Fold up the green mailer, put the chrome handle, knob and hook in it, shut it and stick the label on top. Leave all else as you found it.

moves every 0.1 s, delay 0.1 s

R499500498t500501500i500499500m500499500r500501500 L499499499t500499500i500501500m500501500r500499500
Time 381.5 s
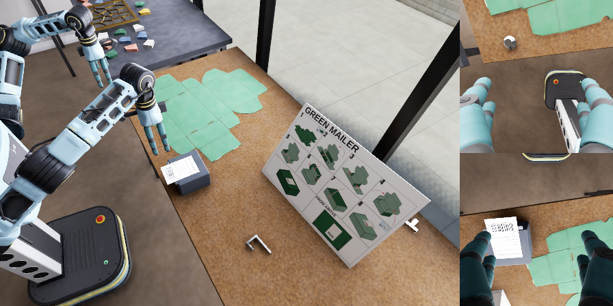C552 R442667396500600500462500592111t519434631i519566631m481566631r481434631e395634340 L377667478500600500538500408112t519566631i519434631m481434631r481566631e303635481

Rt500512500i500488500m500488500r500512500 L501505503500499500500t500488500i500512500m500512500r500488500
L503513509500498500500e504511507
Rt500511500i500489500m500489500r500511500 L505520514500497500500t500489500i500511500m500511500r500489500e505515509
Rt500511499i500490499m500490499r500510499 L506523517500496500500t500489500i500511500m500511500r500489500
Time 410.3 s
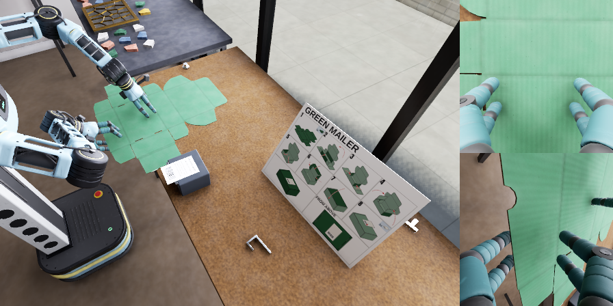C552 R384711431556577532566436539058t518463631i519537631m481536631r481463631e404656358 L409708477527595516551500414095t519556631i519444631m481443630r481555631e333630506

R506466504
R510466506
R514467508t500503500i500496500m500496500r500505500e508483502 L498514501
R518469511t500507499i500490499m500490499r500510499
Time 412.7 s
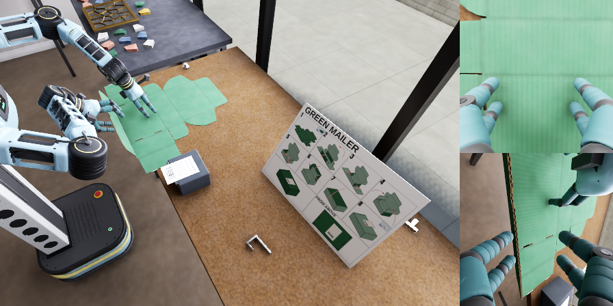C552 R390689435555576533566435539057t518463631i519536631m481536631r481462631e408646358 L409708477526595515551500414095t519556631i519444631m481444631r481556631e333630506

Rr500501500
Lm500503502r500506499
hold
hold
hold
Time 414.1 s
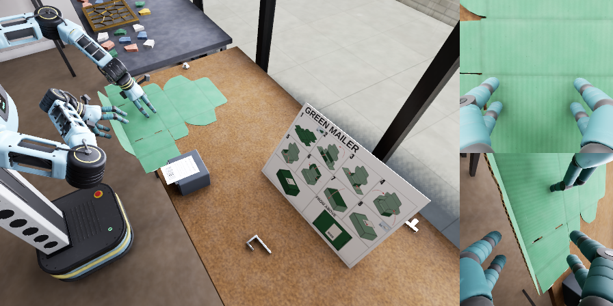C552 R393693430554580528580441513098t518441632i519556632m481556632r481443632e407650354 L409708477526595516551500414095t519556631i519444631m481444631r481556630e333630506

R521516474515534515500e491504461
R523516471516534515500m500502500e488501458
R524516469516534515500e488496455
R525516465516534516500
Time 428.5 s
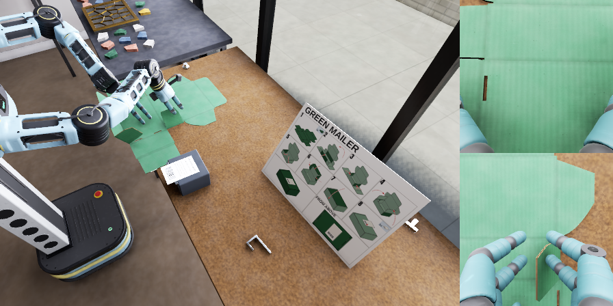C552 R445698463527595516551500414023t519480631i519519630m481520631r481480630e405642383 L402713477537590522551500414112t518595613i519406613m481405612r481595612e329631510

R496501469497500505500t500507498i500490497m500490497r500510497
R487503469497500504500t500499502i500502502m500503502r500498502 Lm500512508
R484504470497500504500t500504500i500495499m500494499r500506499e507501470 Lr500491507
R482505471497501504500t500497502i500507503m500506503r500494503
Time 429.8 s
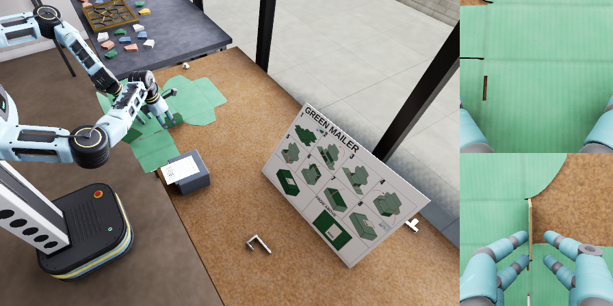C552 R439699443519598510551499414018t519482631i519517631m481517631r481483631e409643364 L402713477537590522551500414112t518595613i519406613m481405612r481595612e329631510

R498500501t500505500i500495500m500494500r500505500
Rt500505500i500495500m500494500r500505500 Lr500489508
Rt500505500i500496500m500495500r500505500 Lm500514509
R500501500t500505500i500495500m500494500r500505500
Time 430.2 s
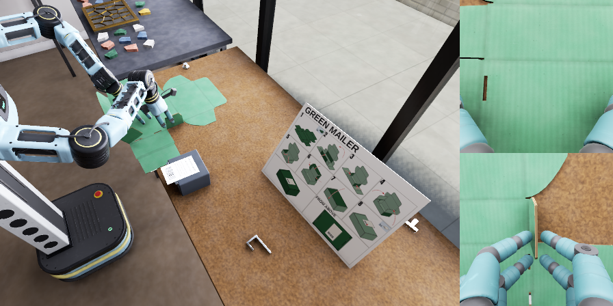C552 R438699444518598510550500414008t519488631i519512631m481511631r481488631e409643364 L402713477537590522551500414112t518595613i519406613m481405612r481595612e329631510

Rt500505500i500495500m500495500r500505500 Lr500489508
Rt500505500i500495500r500505500 Lm500514509
Rt500505497i500492496m500492496r500508496
Rt500514491i500477486m500478486r500522486
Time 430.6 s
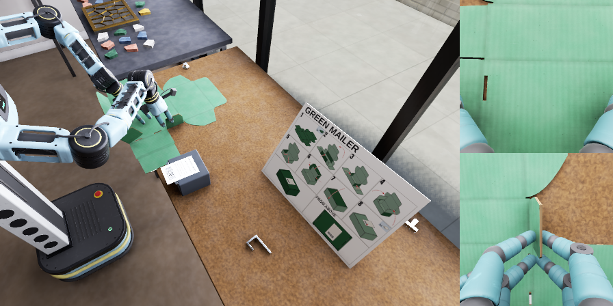C552 R438699444518598510550500414000t519493632i519509632m481507632r481493632e409643364 L402713476537590522551500414112t518595613i519406613m481405613r481595612e329631510

Rt500522485i500466475m500466474r500533475
Rt500524484i500465473m500465472r500535472
Rt500523485r500534473
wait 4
R500499500 Lm500514509
hold
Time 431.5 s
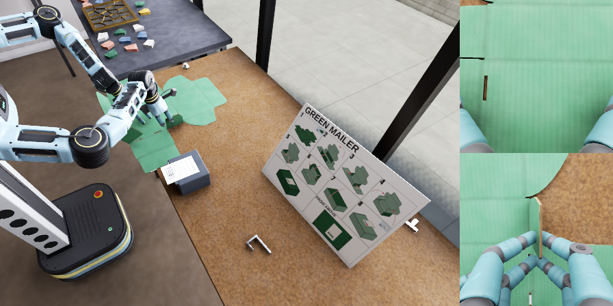C552 R438700444518598510550500414000t519495629i519507630m481504630r481495630e409643364 L402713476537590522551500414112t518595613i519406613m481405613r481595612e329631510

Lr500489509
hold
hold
R492496495498500499500
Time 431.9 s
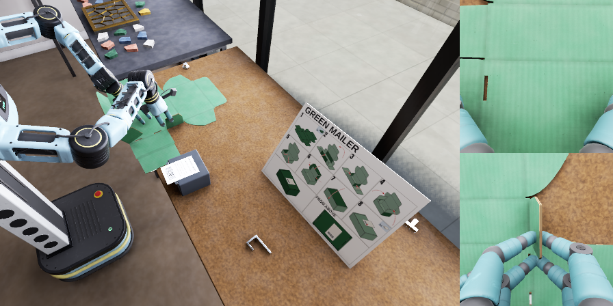C552 R438700444518598510550500414000t519495629i519507630m481504630r481495630e409643364 L402713477536590522551500414112t518595613i519406613m481406613r481595612e329631510

R484495490496501497500 Lm500513509r500487510
R477496486495501496500
R474499485494502496500
R473504485493502497500
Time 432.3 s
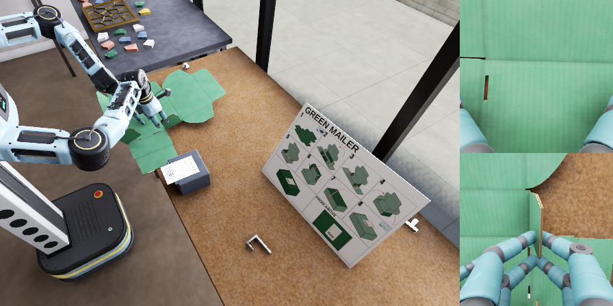C552 R433698441521597506550495413000t519495629i519507630m481504630r481495630e409643362 L402713476537591522550501413112t518595613i519406613m481406613r481596611e329631510

R474509486493502498500 Lr500486511
R476515487t499521487i500465473e499504496
R479520488496501500500 Lr500486511
R483523490 Lr500485511
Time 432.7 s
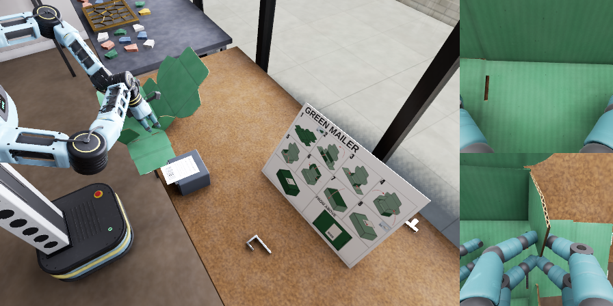C552 R425700436525597501548488413000t520496628i519508631m481504630r481495630e409644360 L402713476537590521549501413112t518595613i519406613m481406613r481596612e329631510

R487524492t499519490i500464472 L501513502500497498500m500512509
R493519496
R498514498499500502500 Lr500485511
Lm500512509
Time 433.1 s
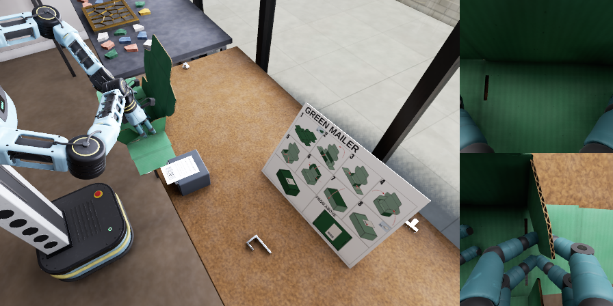C552 R420705433526596499547487413000t518497628i519509631m481504630r481495630e408646358 L402713476538590521549500413112t518595613i519406613m481406613r481595612e329631510

hold
Rt500517491i500462471
hold
Rt500516492m500499497r500500497
Rm500509501r500493500
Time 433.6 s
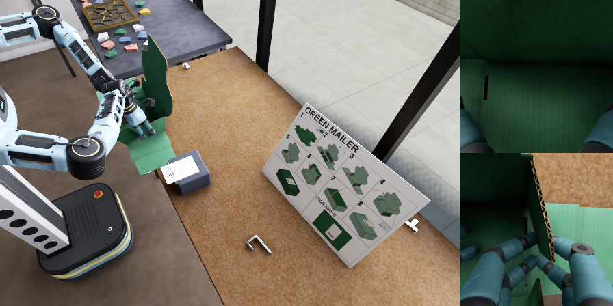C552 R420705433526597500547487413000t518497628i519509631m481504630r481495630e408646358 L402713476538590521549500413112t518595613i519406613m481405613r481595612e329631510

Rm500512503r500493500 Lr500485511
Rm500514504r500490501
Rm500514503r500490501
Rm500512502r500490501
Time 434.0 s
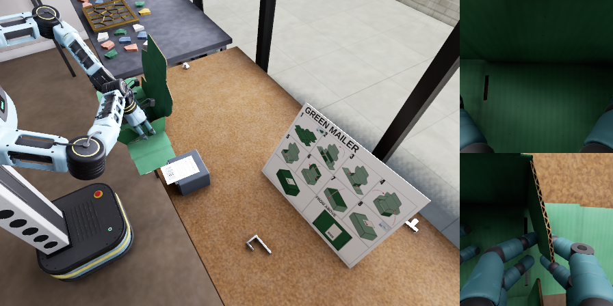C552 R420705433526597500547487413000t518497628i519509631m481515632r481488630e408646358 L402713476538590521549500413112t518595613i519406613m481405613r481595612e329631510

Rm500511501r500489501
Rm500511500r500489501
hold
Lr500484511
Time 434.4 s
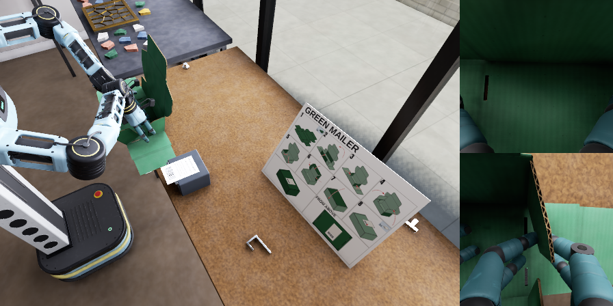C552 R420705433526597500547487413000t518497628i519509631m481528634r481476631e408646358 L402713476538590521549500413112t518595613i519406613m481405613r481595612e329631510

hold
hold
R503510501501500504500
R503513501502500506500
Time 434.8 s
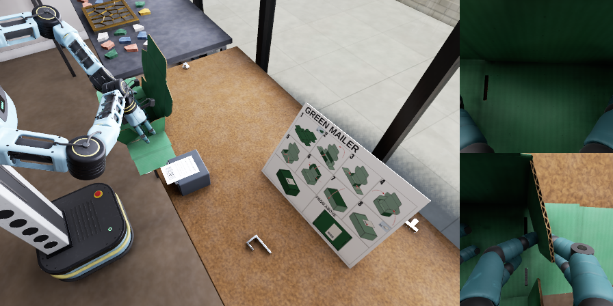C552 R420705433526597500547487413000t518497628i519509631m481533634r481471632e408646358 L402713476538590521549500413112t518595613i519406613m481405612r481594613e329631510

R503516501503500507500
R504517501504500508500 Lr500485510
R505517502504500508500 Lr500486510
R505516502504500508500m500511498r500499499
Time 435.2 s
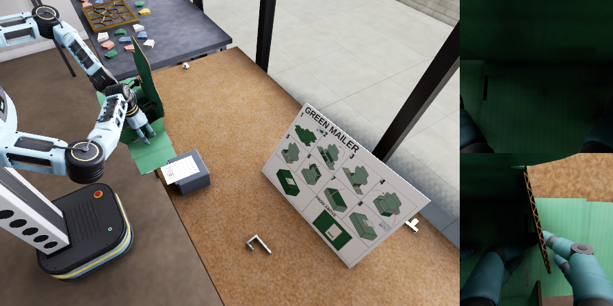C552 R420708433520598504548494412000t517497628i519509631m481533634r481472631e408647356 L402713476538590521549500413112t518595613i519406613m481405612r481594613e329631510

R505516502r500497499 Lm500513510
R505515502501500504500m500512498r500495499
Rm500516499r500493500 Lr500487510
Rm500516499r500493501
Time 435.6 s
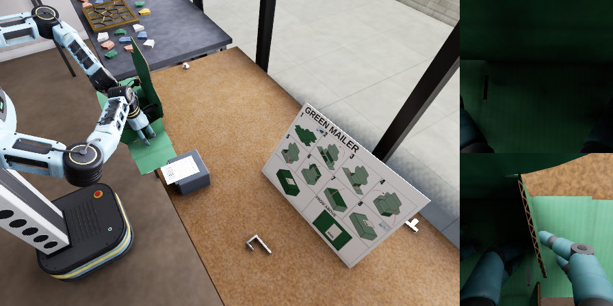C552 R419709433516598507548499412000t517496629i519508630m481536631r481470630e407648354 L402713476538590521550500413112t518595613i519406613m481405613r481594613e329631510

Rm500516499r500495502 Lr500487510
Rm500516498r500499502
Rm500501500r500502502 L500506503t500486509i500513509m500517511r500482511
Rr500503502 L498494503500499499500m500515510r500485510e498492503
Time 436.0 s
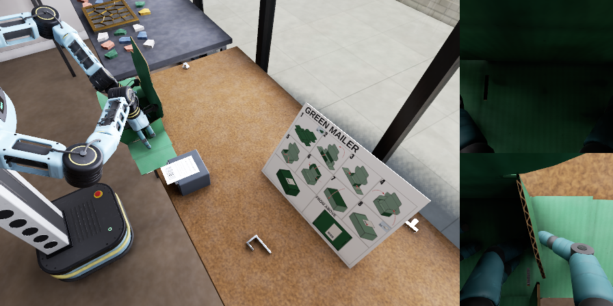C552 R419709433515598508548500413000t517496629i519508630m481554630r481469631e407648353 L402713476538590522550500413112t518594613i519406613m481406613r481594613e329632509

Rm500495501r500504502 L491483509501499498500i500513508m500514509r500486509
Rr500505502 L481476521502500495500t500489507i500511507m500513508r500487508
L472476535503500495500t500488508i500511507m500512508r500488508
Rr500503502 L467481548502500498500t500488508i500513508m500512508r500488508
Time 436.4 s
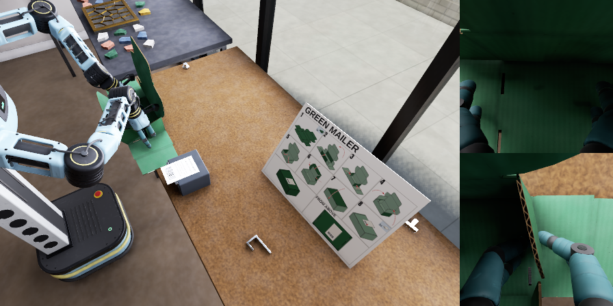C552 R420709433514599509548501413000t517496629i519508630m481550631r481471631e407648353 L398707480541588523550499413112t518577624i519421623m481420623r481579623e326628513

L469489557500499503500t500494503i500511506m500512507r500488507
L472494563498499507500t500495502i500506503m500506503r500494503
L475498565497499509500i500501500m500502501r500498501
R504514499 L477498567497499510500t500493503i500507503m500508503r500492503e460491512
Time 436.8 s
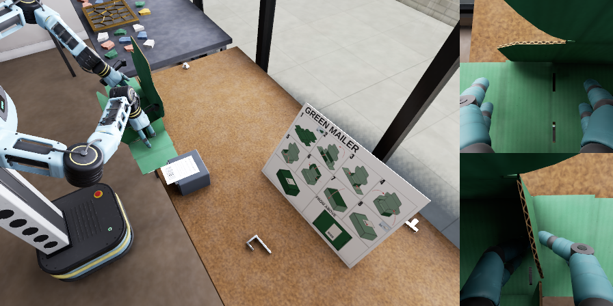C552 R420708434514599509548502412000t517496629i519508630m481549631r481472632e407648353 L387702499539589523550500413112t518568630i519432630m481432630r481568630e309623523

Re500502505 L478499567496499510500t500499501i500502501m500502501r500498501e466492509
L480499567496499511500
L491500563496499511500i500499500m500499500
L513502558496499511500
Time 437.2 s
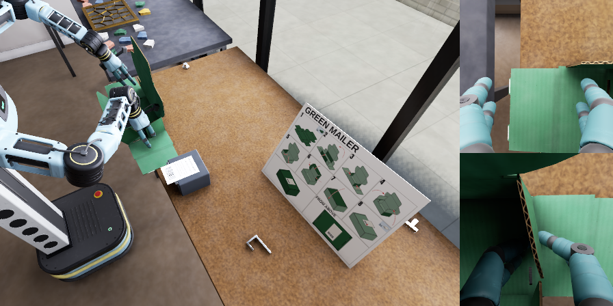C552 R420708434514599509548502412000t517496629i519508630m481549631r481472632e408648353 L378702521528594519551502414112t518565631i519435631m481434631r481565631e296620527

L536503549496499510500
L553503539496500509500
L555503518497500507500
L546503492
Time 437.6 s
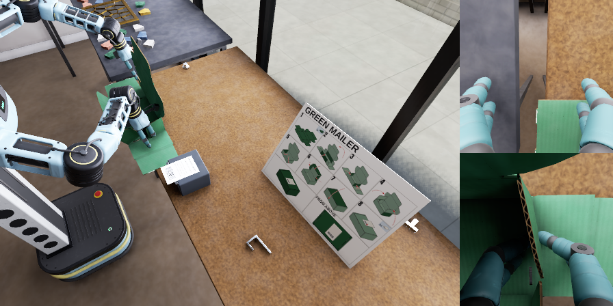C552 R420708434514599509548502412000t517496629i519508630m481549631r481472632e408647353 L389702538516598513551503414112t518566631i519434631m481434631r481566631e306622524

L528503474
L509503468502500499500
L492503472503500497500
L481502477503500496500e475487512
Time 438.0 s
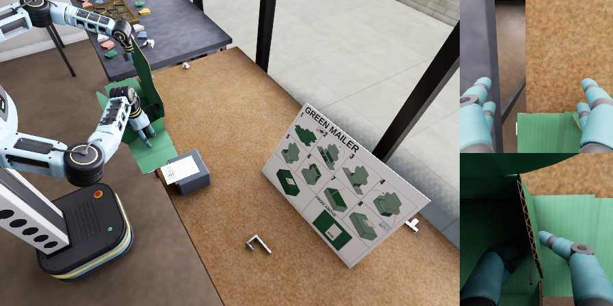C552 R420708434514599509548502412000t517496629i519508630m481549631r481472632e408647353 L397703531515598513551504414112t518566631i519434631m481434631r481566631e318624519

L475503479503500495500
L475504478503500493500
L477506475504501491500
L481508472504501488500
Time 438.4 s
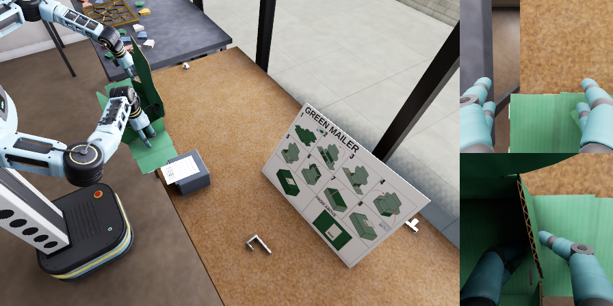C552 R420708434514599509548502412000t517496629i519508630m481549631r481472632e408647353 L389704523522596517551504414112t518566631i519434631m481434631r481566631e309621523

L487508469505501486500
L493509466505501485500r500501500
L499508464505501487500
L505507464503501490500
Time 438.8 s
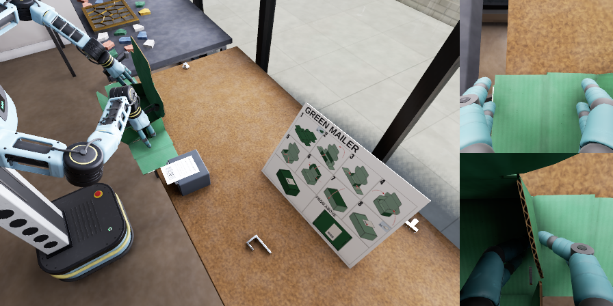C552 R420708434514599509548502412000t517496629i519508630m481549631r481472632e408647353 L384706513537590523551501414112t518566631i519434631m481434631r481565631e301621526

L509505465502501494500e515505496
L512503466e522502493
L515503469t500502499
L521502475
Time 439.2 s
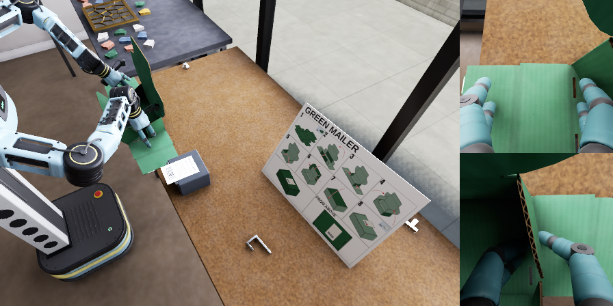C552 R420708434514599509548502412000t517496629i519508630m481549631r481472632e408647353 L386707502544586525550499414112t518564632i519434631m481434631r481566631e305623525

L523502483t501503499
L521501489t501503499
L511501495
L497501499
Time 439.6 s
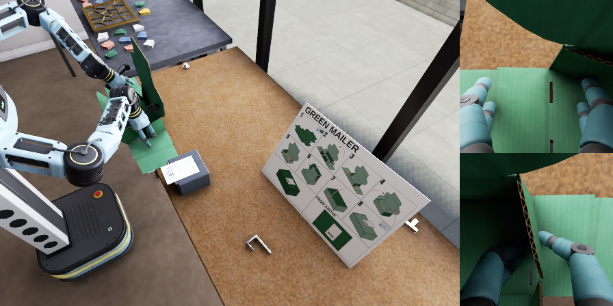C552 R420708434514599509548502412000t517496629i519508630m481549631r481472632e408647353 L393707496544586525550500413112t519566631i519434631m481434631r481566631e313624521

L482501504
L469501509
L462500517
L459499527502499501500
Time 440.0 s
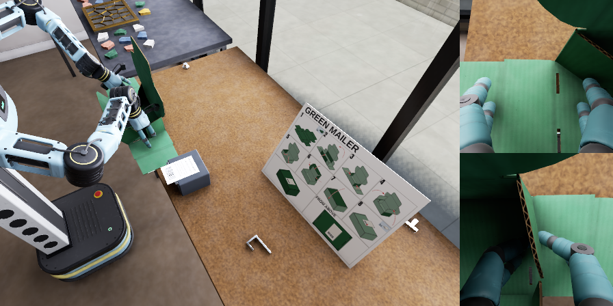C552 R420708434514599509548502412000t517496629i519508630m481549631r481472632e408647353 L386707497544586525550500413112t519567631i519434631m481434631r481566631e309624523

Re499503504 L459498533502498505500t500499500e455492511
L458498535500497511500e456493508
L457498532498497517500e461496505
L456498530496497522500
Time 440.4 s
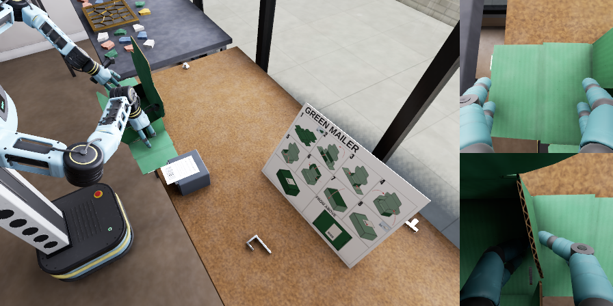C552 R420708434514599509548502412000t517496629i519508630m481549631r481472632e408647353 L371706508538588527551504414112t519566631i519434631m481434631r481566631e294623527

L465498522496498520500
L479499513
L493500505498499506500
hold
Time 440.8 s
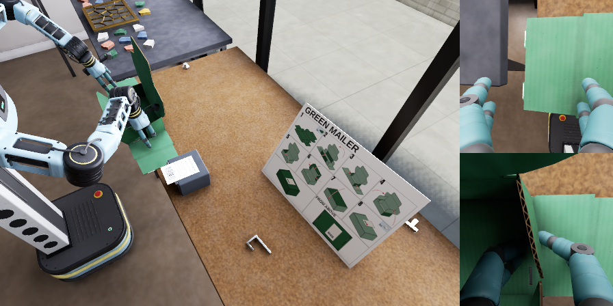C552 R420708434514599509548502412000t517496629i519508630m481549631r481472632e408647353 L359705515521595524552510415112t519566631i519434631m481434631r481566631e284622528

hold
L502500500500500501500
hold
L502501500
hold
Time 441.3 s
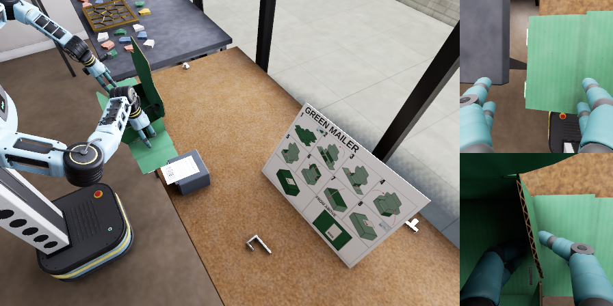C552 R420708434514599509548502412000t517496629i519508630m481549631r481472632e408647353 L359705515520595523552510415112t519566631i519434631m481434631r481566631e284621528

hold
L503501500
L505502500
hold
hold
